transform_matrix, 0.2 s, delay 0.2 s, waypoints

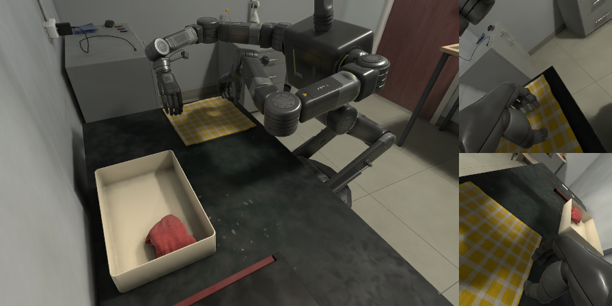R 597 -182 75, 0 0 -100, -1 100 0, 40, tips 15 20 124, 21 74 125, 4 74 125, -12 75 122, -28 77 109. L 357 -167 76, 1 1 -100, -6 100 0, 40, tips 15 -20 125, 21 -74 125, 4 -74 125, -13 -75 122, -27 -77 109. Base. Camera 835 735 592, -36 -69 -62, -89 45 1
right matrix: -1.000 -0.015 0.001 0.597 -0.014 1.000 0.002 -0.182 -0.001 0.002 -1.000 0.075; gripper: 0.040; thumb: 0.015 0.020 0.124; index: 0.021 0.074 0.125; middle: 0.004 0.074 0.125; ring: -0.012 0.075 0.122; little: -0.028 0.077 0.109
left matrix: -0.998 -0.062 0.006 0.357 -0.062 0.998 0.005 -0.167 -0.006 0.005 -1.000 0.076; gripper: 0.040; thumb: 0.015 -0.020 0.125; index: 0.021 -0.074 0.125; middle: 0.004 -0.074 0.125; ring: -0.013 -0.075 0.122; little: -0.027 -0.077 0.109
base: 0.000 0.000 0.000

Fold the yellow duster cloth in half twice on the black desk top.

right matrix: -1.000 -0.023 0.003 0.602 -0.023 1.000 0.001 -0.178 -0.003 0.001 -1.000 0.074; thumb: 0.015 0.019 0.124; index: 0.021 0.075 0.125; little: -0.027 0.077 0.109
left matrix: -1.000 -0.027 0.001 0.347 -0.027 1.000 -0.002 -0.175 -0.001 -0.002 -1.000 0.073; gripper: 0.039; thumb: 0.015 -0.019 0.125; index: 0.021 -0.075 0.125
